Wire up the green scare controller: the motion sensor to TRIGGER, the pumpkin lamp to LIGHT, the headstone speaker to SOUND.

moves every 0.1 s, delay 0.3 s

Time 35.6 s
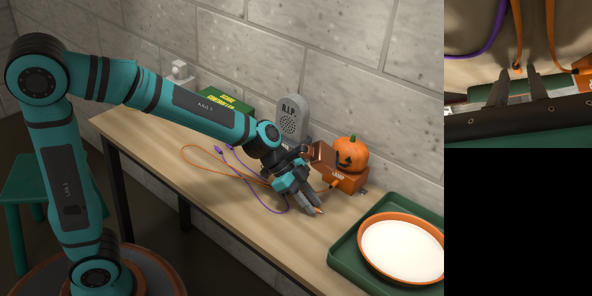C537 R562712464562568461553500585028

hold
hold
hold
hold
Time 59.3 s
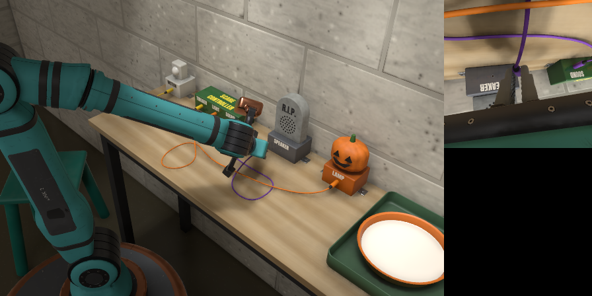C537 R527705517533568565411500545011

R517506498499516500500
R510503499499510499500
R504500500500505499500
hold
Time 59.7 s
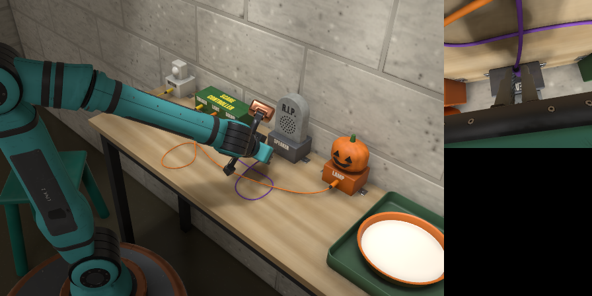C537 R536707515548568555425499567011

hold
hold
R502499503
R505498506
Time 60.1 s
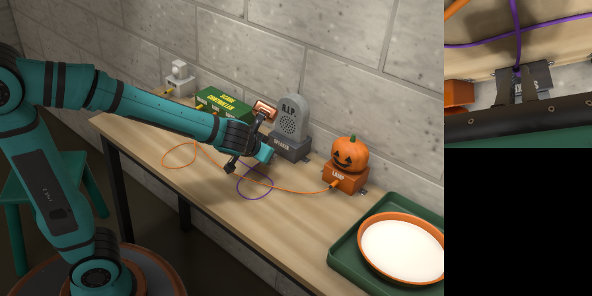C537 R538708515553568551430500572011

R508499508
R509499509
R509499509
R508498509
R508498508
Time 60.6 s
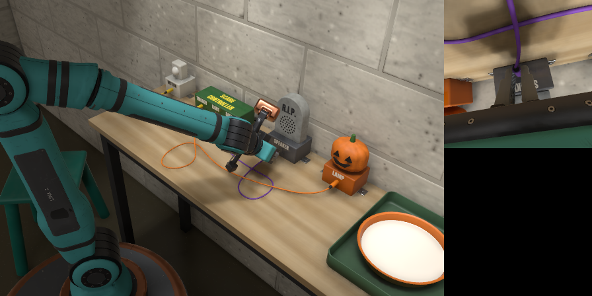C537 R540708516553568551430500572011

R508498508
hold
hold
hold
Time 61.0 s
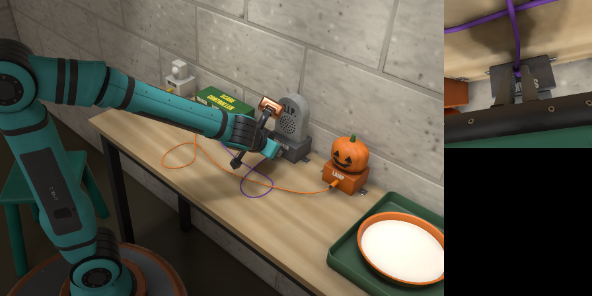C537 R542708519552569551430500572011

R501498501
R499498498
R498498498
hold
hold
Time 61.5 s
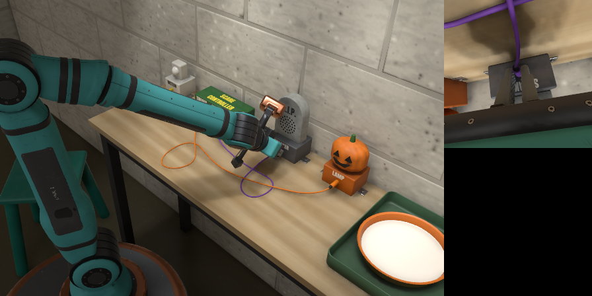C537 R543708520552569551430500571011

R498498498500500500517
hold
hold
hold
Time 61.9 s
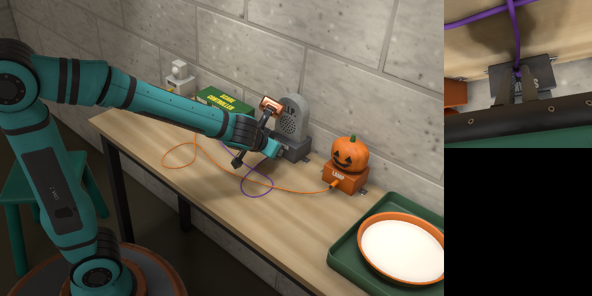C537 R543708520552568551430500571011

hold
hold
R496487497
R491475492
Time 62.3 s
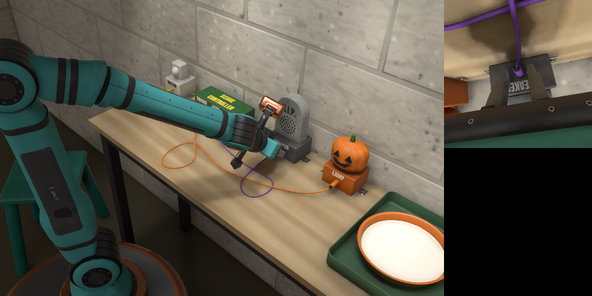C537 R542708519552568551430500571028

R483464483
R476461476500500500540
R470461471500500500540
R468463469500500500540
R470468471500500500527
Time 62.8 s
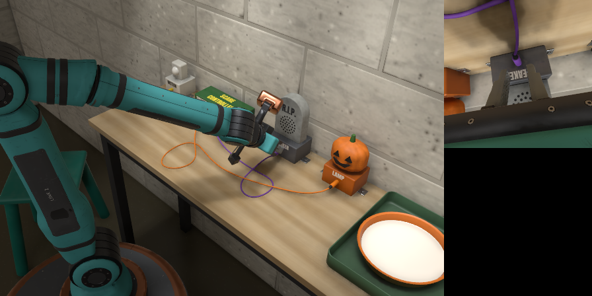C537 R540701517552568551430500572028

R475473476
R484482485
hold
R499498498
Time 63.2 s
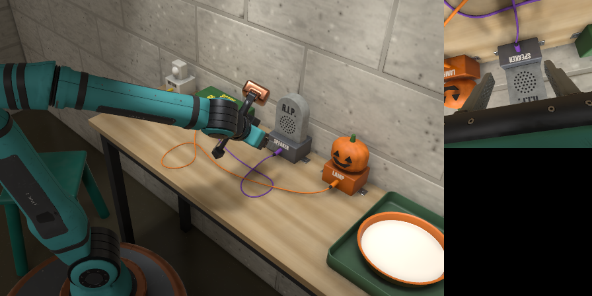C537 R529687506552568551430500571080

hold
hold
hold
hold
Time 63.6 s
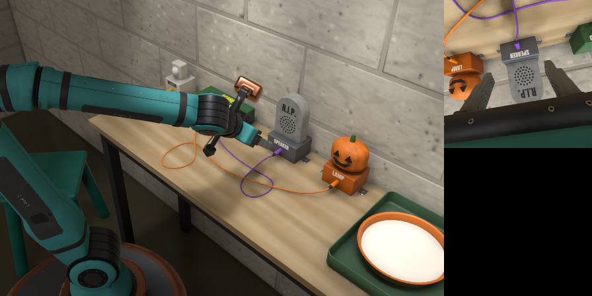C537 R525683502552568551430500572080

hold
R500499499
hold
hold
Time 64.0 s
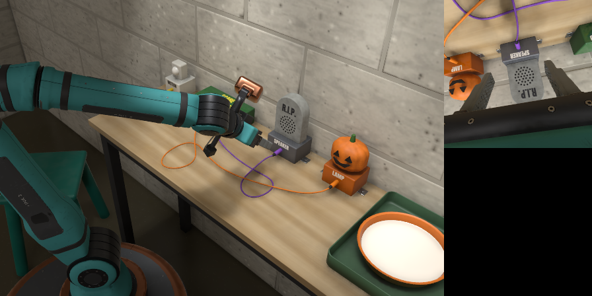C537 R525683502552568551430500572080

hold
hold
hold
hold
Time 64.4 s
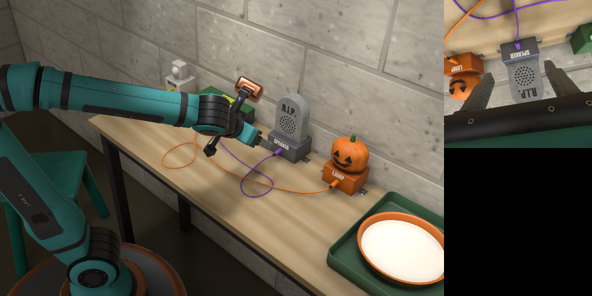C537 R525683502552568551430500572080

done
